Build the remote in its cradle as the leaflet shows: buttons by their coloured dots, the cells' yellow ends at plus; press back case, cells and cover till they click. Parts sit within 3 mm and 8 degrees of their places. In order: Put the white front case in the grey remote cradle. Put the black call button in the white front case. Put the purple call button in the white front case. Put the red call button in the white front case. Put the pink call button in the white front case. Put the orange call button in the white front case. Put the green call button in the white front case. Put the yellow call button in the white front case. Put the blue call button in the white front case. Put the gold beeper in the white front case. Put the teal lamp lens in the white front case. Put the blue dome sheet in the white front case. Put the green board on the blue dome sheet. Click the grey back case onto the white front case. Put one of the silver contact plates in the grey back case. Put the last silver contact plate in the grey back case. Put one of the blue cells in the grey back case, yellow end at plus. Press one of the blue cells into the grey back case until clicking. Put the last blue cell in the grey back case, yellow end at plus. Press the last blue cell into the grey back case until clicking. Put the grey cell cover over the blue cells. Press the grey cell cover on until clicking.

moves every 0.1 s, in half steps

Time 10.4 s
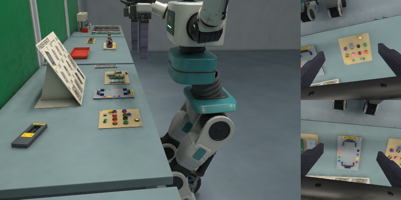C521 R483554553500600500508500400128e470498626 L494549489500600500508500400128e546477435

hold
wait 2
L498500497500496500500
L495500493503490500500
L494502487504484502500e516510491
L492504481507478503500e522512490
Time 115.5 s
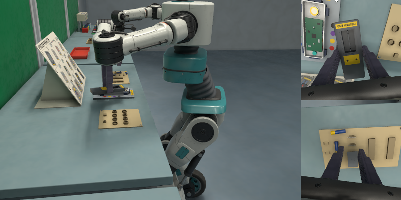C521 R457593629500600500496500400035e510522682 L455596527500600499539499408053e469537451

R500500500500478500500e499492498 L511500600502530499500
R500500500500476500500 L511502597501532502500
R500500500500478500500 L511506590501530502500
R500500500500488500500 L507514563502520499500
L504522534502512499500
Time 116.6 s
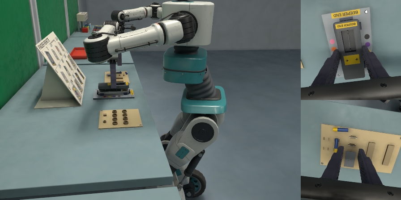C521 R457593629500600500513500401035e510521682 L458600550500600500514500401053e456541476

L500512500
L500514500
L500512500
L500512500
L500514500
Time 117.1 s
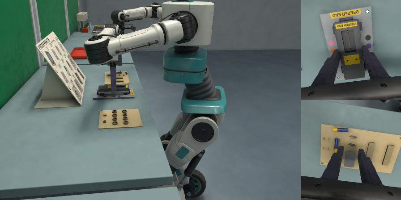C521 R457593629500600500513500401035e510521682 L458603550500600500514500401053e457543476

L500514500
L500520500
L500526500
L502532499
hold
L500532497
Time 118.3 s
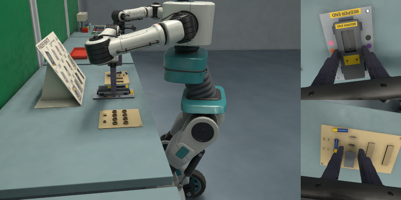C521 R458593629500600500513500401035e510521682 L458604550499600500514500401054e457543476

hold
hold
L502516499
L502500499500500497510
L502496499
hold
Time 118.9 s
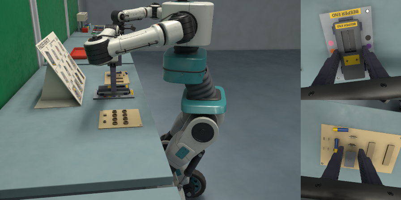C521 R457593629500600500513500401035e510522682 L458604550500600500514500401053e457543475

hold
L500498500
hold
R500506500 L500496500
R499524498 L500480500
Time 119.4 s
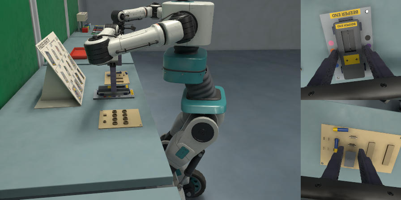C521 R457594629500600500513500401035e510522682 L458603550500600500514500401064e457543475

R500542497 L500464493
R500548497 L500460461
R499546498498498501500 L503464427
R499528498 L504474407
L503482400e551474406
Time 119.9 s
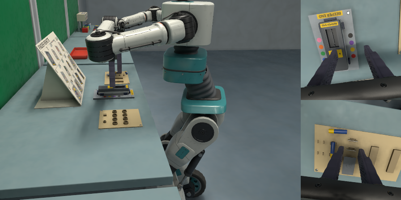C521 R457604628500600499514499401035e509526682 L459593536500600501514501401064e462537462

L503484400
L503484400
L504486397
L504486397
L502484398
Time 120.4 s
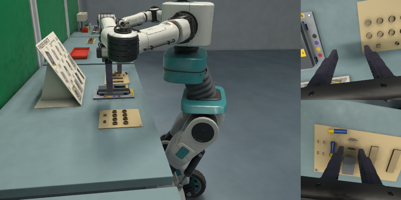C521 R457604628500600499514499401035e509527682 L460589508500600501514501401064e483531437

L502484398
L505484402
L503486410
L501490428
L500494451
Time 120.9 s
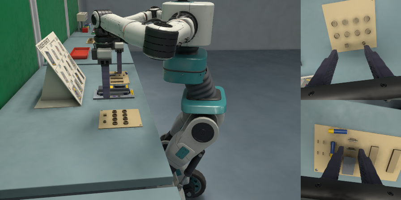C521 R457604628500600499514499401035e509527682 L460585483500600501514501401064e508526425

L500496476
hold
hold
hold
R499508498
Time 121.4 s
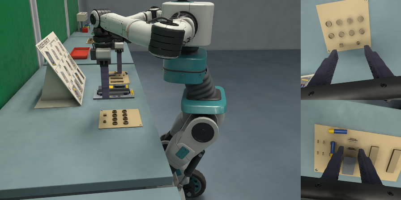C521 R457604628500600499514500401035e509527682 L460584480500600500514500401064e510525424

R500518497
R502518499
R500512500
R500508500
hold
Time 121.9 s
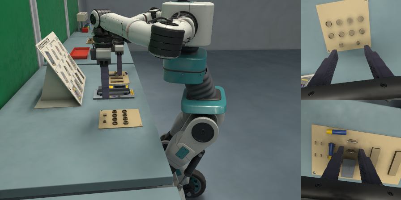C521 R457608628500600499514500401035e509528682 L460584480500600500514500401064e510525424

R500502500
R500500500500502500488
hold
R500500500
hold
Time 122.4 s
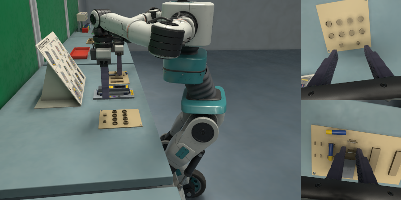C521 R457608628500600499513500401025e509528682 L460584480500600500514500401064e510525424

hold
hold
R500482500
R501462494
R502456467500506500500
R503462437500512500500e463476472
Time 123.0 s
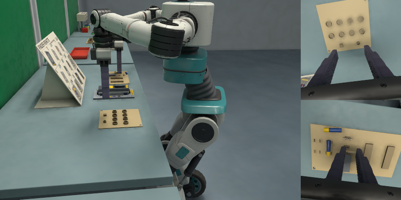C521 R457601623500600499510499400025e507526681 L461584480500600500514500401064e510525424

R502474416502514499500
R503486403500514500500
R505492399500516500500
R505492399500516500500
R502492398498514501500
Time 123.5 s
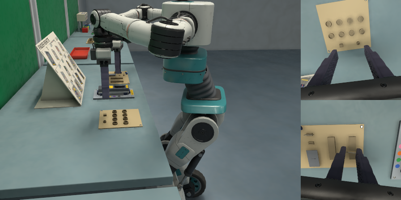C521 R458597599500600501497501400025e491523666 L460584480500600500514500401064e510525424

R503494400497514500500
R505492399499514498500
R505492399500514500500
R503492400498514501500
R505492402498514501500
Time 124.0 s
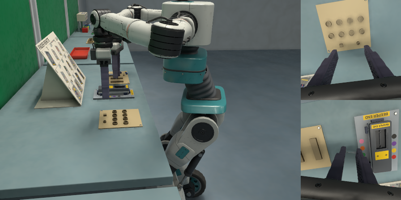C521 R460595568500600500482500402025e479523643 L460584480500600500514500401064e510525424

R504494404498514501500
R503498413498514501500
R501510438498510501500
R502520464498506501500
R501516484
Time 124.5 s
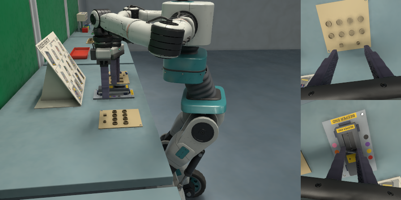C521 R461597550500600500472500404025e475524624 L460584480500600500514500401064e510525424

hold
hold
hold
R500508500
R500514500
